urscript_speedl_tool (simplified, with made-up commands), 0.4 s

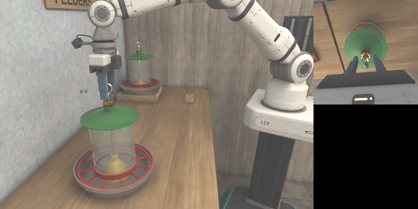R -152 215 638, -2 100 0, 20 0 98, 47. Base. Camera 1296, 0 37 93, 100 1 0

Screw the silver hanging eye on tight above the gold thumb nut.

speedl(in_tool([0.000, -0.001, 0.000, 0.00, 0.00, -0.48]), a=5)
rq_move(233)
set_base([0.000, 0.000, 0.000])
